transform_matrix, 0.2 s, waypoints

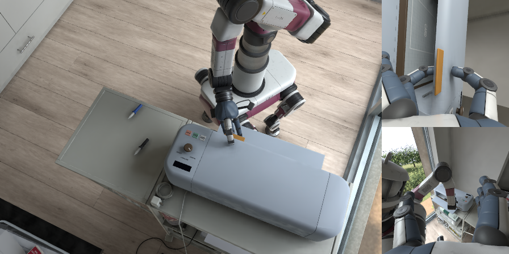R 289 -79 1497, 20 98 -7, 98 -20 -3, 126, tips 0 -75 145, 23 74 147, 0 74 147, -23 74 147. L 445 396 1044, 33 85 -40, 38 27 88, 19, tips 0 20 129, 23 -102 129, 0 -17 130, -23 -103 129. Camera 762 695 2092, -20 -37 -91, -85 53 -3
right matrix: 0.039 0.979 0.199 0.289 0.063 -0.201 0.977 -0.079 0.997 -0.026 -0.070 1.497; gripper: 0.126; thumb: 0.000 -0.075 0.145; index: 0.023 0.074 0.147; middle: 0.000 0.074 0.147; ring: -0.023 0.074 0.147
left matrix: -0.864 0.381 0.328 0.445 0.444 0.271 0.854 0.396 0.237 0.884 -0.403 1.044; gripper: 0.019; thumb: 0.000 0.020 0.129; index: 0.023 -0.102 0.129; middle: 0.000 -0.017 0.130; ring: -0.023 -0.103 0.129

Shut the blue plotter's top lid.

right matrix: 0.039 0.979 0.199 0.289 0.063 -0.201 0.978 -0.079 0.997 -0.026 -0.070 1.497
left matrix: -0.864 0.382 0.328 0.445 0.444 0.271 0.854 0.395 0.237 0.883 -0.404 1.043; gripper: 0.035; thumb: 0.000 0.029 0.129; middle: 0.000 -0.025 0.131; ring: -0.023 -0.102 0.130
